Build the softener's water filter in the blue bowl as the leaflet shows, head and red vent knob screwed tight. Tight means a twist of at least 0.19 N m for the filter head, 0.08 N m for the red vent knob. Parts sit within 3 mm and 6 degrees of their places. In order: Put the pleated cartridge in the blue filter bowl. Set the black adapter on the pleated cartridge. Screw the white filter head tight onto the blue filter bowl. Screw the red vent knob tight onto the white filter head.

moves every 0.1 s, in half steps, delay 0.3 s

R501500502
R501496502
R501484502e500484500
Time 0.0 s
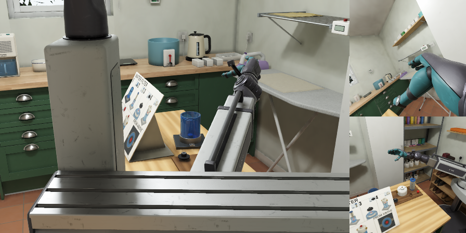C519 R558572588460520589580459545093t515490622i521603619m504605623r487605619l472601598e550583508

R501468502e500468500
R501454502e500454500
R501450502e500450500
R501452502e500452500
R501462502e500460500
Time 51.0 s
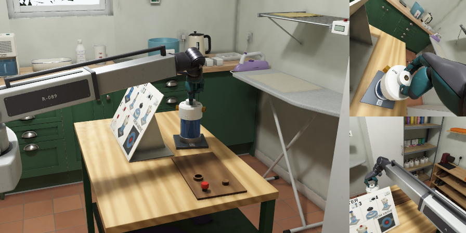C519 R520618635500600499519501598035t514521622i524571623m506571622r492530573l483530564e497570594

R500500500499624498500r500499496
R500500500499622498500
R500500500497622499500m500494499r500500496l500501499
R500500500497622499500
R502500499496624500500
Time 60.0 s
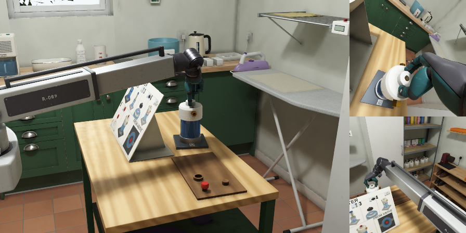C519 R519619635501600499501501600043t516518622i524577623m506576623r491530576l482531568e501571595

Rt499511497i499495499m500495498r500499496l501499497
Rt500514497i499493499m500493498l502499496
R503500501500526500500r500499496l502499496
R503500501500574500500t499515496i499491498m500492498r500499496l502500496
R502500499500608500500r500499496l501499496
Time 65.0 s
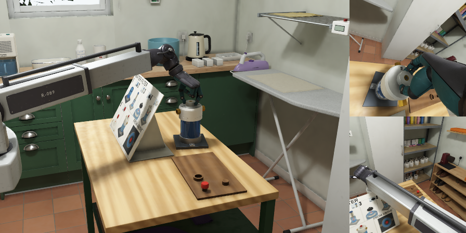C519 R519619635500600502593501463035t515521622i524571623m506572622r492528565l483531557e475572623

R501500497498472501500t501499500i500501500m500501500
R501500497498442501500t501499500m500501500
R502500499500414500500i500501500m500501500
R502498499502400499500t500497500i500503500m500503500
R501498497502394499500
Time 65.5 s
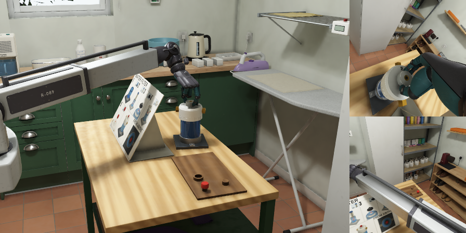C519 R519619635500600500573500432038t514520622i525573623m506573623r492528566l483531557e479572633

R501498497502392499500m500501500
R502500499502392499500t500500499i500502500r500500503l499500504
R501500497502392499500t500501500i499501500m501500500r500501506l499500508
R503498497502392499500t501501500m500501500l500500505
R504498498504404500500t501504500i499492499m500497500r499503508l500502510
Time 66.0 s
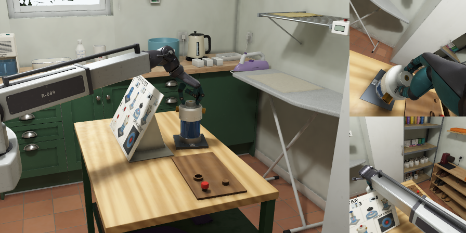C519 R519619635499600499599501512044t514517622i525576623m506576623r492528566l483531557e474572612

R504498498504424500500t501505500i500492500m500495500
R502500499503452501500
R502500499501478502500t500499500i500500499m500495500
Rt499505499i500496499m500499499r500500499
Rt500511498i499493499m500497499r500499496l501499497
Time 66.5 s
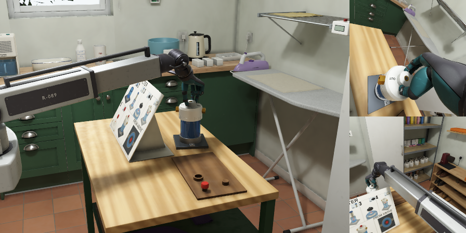C519 R520619635501600500555500583038t515520622i524573623m506574623r491531577l482532569e486572596

Rt500515496i499492499m500495498l501499496
R501500497501518502500t501521494i499488498m499491497r500499496
R501500497501552502500t502526492i499485497m499488496r500499496l501499496
R501500497500578500500t503526492i498485497r500499496l501500496
R499500498500586500500t504527492i498484497m500486496r500499496l501500496
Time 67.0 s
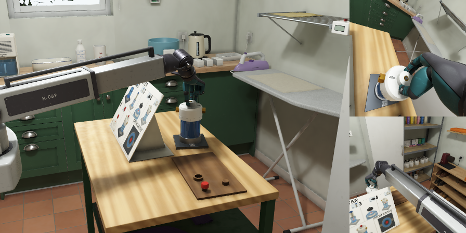C519 R520619636500600500547500588036t515521622i524572623m507572623r491531576l483532567e489572595

R499500498500586500500r500499496l501500496
R501500497498586501500r500499496l501500496
R501502497497586499500t504525492m499486496r500499496l500500497
R499502498497588499500t504523492i497485497m499487496r500500496l500500498
R499502498498580501500t504522493i497486497m499488496r500500496
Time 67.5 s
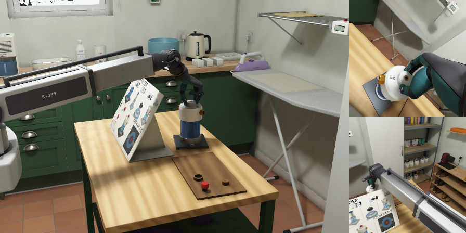C519 R520619635499600501590500543035t514522622i525572623m507572623r492529570l483531561e477572603

R501502497498568501500t504520494m499489497
R502500499498558501500t506520494i498487497m500490497r500500497
R501500497498556501500t508519495i498488498
R501500497498544501500t510519495m500492498
R502500499498528501500t512519495
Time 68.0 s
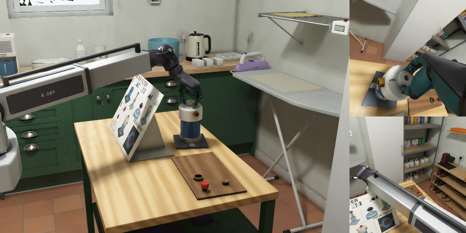C519 R519619635500600501596500474033t512522622i524571623m506571622r492528566l483531557e474572620

Rt513518495
R502500499501506502500t513517496i497489498m499493498
Rt514516496i497490498m499494498
Rt513515496
Rm500495498
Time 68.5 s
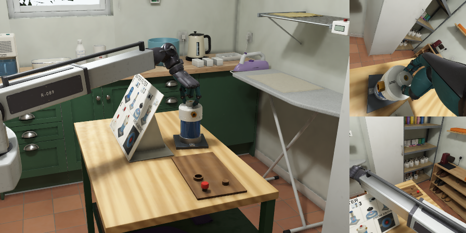C519 R519619635501600500583499445033t510523621i525570623m506571623r492528565l483531557e476572629

R502500499500504500500
R502500499500512500500t513516496i497489498
R502500499500514500500t514518495m500494498
R503500501500514500500i497488497m500493498
Rt514519495
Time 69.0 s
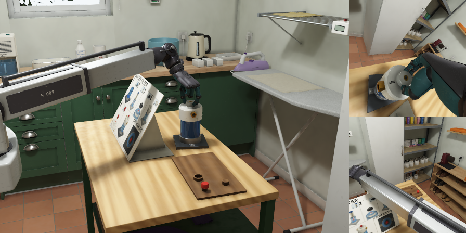C519 R519619635500600500583500444033t510522621i525571623m506570622r492528565l483531557e477572629

hold
Rt515521494i497486498m500492498
Rt516523492i497485497m500491497
Rt516524492
R502500499500500500500t515523492
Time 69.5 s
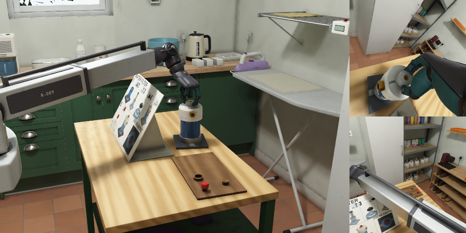C519 R519619635501600500578500438033t510523621i524571623m506570622r492528565l483531557e478572631

hold
hold
hold
Rt509514497i498490499m500495499
Rt502502500i500498500m500499500r500500499l501500500
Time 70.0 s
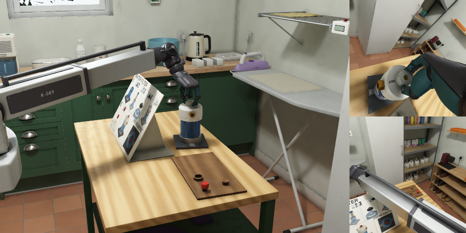C519 R519619635501600500579500439033t511522621i524572623m506571622r492528565l483531557e477572630

Rt500499500i500501500m500501500r500500499l500500499
R503500501r499500500l500500501
Rt501500500i500501500m500501500r499500500l500500501
Rt501499500r501500500
Rt501496500i500504500m500504500r501500500
Rt503496500i500504500m500505500r500500503l500499504
Rt503498500m500505500l500499507
R503498497m500501500r499502507l499501507
R502478495t502501500r499502506l500501505
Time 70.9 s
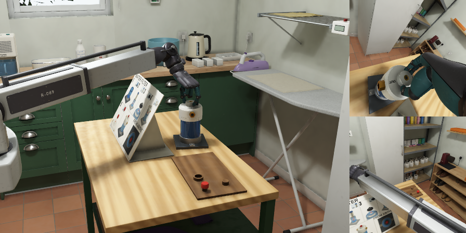C519 R519619635501600500578500438039t511519622i524575623m506574623r492528565l483531557e477572631

R502456488501500497500r500501505
R502454452505498487500r500501503l500500505
R505466407510496476500i500495499r500501504l500501506
R505486377512492471500t500504500m500496500
R507504365510492472500m500495500
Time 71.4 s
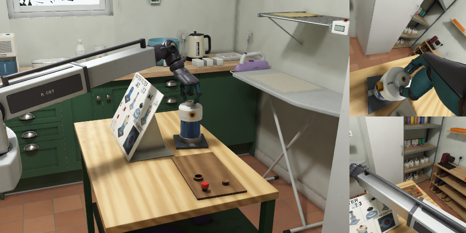C519 R519615634501600501578499438044t515518622i524577623m506577623r491530574l483531565e477568630

R506518363509492475500t500504500
R507524365506490478500t500503500m500499500r500500499
R508528367503490481500t500499500i500502500
R510534366499490487500t500500501m500499500
R510538368498490494500t501508498i499497500m500495499r500500497l500500499
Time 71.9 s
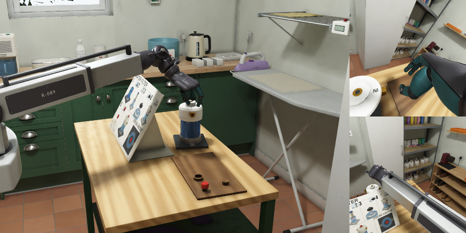C519 R522612605523597510581487442036t515522622i524572622m506572623r491531579l482532570e466571597

R511540370496490500500t500501500i500499500m501500500r500500499l500501501
R512544372492490508500i500499500m500502500
R514548375490490513500
R514556377488490518500l500500501
R515560384488490522500
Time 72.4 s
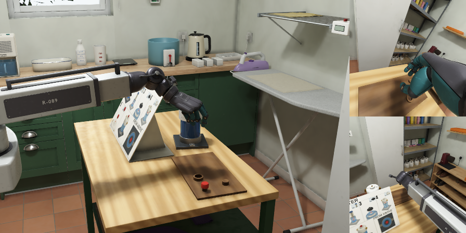C519 R524621570530594513585480451029t516526621i524572622m506570622r491531577l482532569e461582563

R513568395487492527500
R511574411487494527500
R509568442489496522500
R507554469492498516500
R504532488
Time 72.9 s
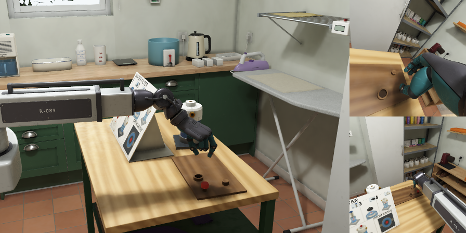C519 R527637539513599506591491461034t515523622i524572622m506573622r491531578l482532570e469590538

R501512497497500503500
hold
hold
R503500501
hold
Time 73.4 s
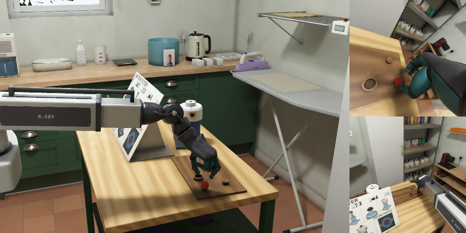C519 R527649530500600500593500463034t515523622i524572622m506573622r491531578l482532570e475597532

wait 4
R501500502
hold
hold
hold
R504522500
R507544501t500501500i500501500m500499500
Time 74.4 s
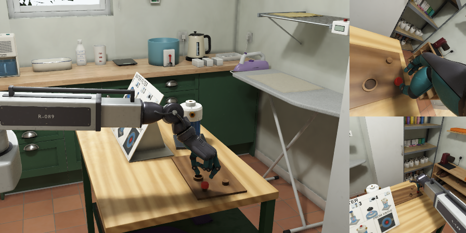C519 R527648531500600500593500463034t515523622i524572622m506573622r491531578l482532570e475596533

R504550500t500505500i500497500m500496500
R502542499i500494500m500492500
R500526500t500504500i500491500m500496500
Rt500504500i500494500m500496500
Ri500498500m500496500
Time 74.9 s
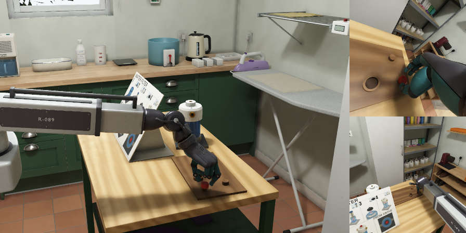C519 R528656531500600500593500463029t515526622i524571623m506570623r491531578l482532570e476602533

Rt500500499i500501500m500501500
Rt500504498i499499499m500499499r500500498l501500499
Rt501509497i499496499m500497498r500499496l501499496
Rt501511497i499495499m500495498l502499496
Rt501509498r500499496l502499496
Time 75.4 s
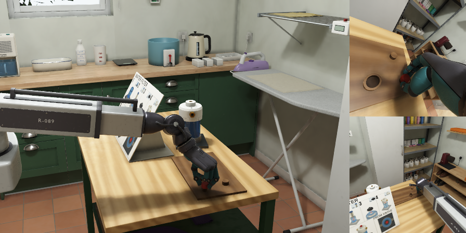C519 R528658531500600500593500463022t515528622i524565623m506566623r491531578l482532570e476605533

Rr500499496l502500496
Rm500495499r500499496l501499496
Rt501509497i499495499r500499496l501499496
Rr500499496l500499496
Rr500499496
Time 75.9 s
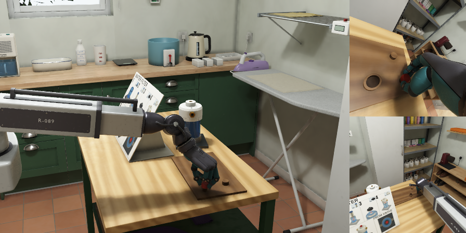C519 R528658531500600500593500463019t515530621i523565622m506565622r492530573l484531563e476605533

R502498499m500495498r500499496l500501498
R502484499t500509497r500500496
R501468502502498499500
R499454513504492494500i500495499r500500497l500501499
R496444528505484487500
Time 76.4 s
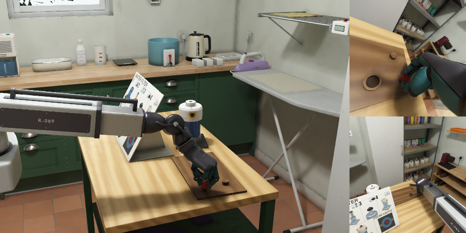C519 R528658531500600500593500463019t516530621i523564622m506565622r492528567l483530558e476605533

R493434552504470479500
R492428575505460474500r500500498
R489432589504452472500
R489436595502444473500
R490440597496440474500
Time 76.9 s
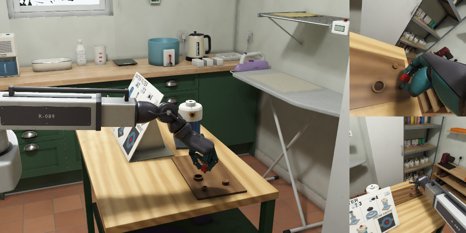C519 R527644539511599504597490478019t515530621i524564622m506565622r492528565l483531556e471596534

R493442598492436475500
R492446601489434479500
R493448603486432482500
R493452604484430487500
R495454604481430491500
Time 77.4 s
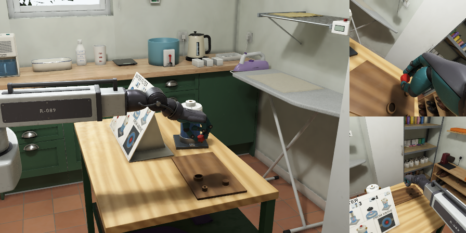C519 R525627564529595511591470529019t515530621i524564622m506565622r492528564l483531556e462589540

R494454606479430496500
R496456610478430500500
R496458612479432507500
R496462612479436511500
R495464613480438515500
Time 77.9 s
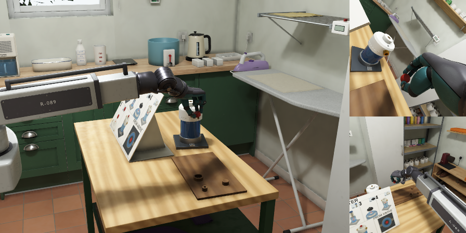C519 R522615591530595512553473580019t515530621i524564622m506565622r492528564l483531556e471578550

R496468612482442518500
R498476611483450522500
R499488607486456523500
R499504581491468521500
R499516550495482515500
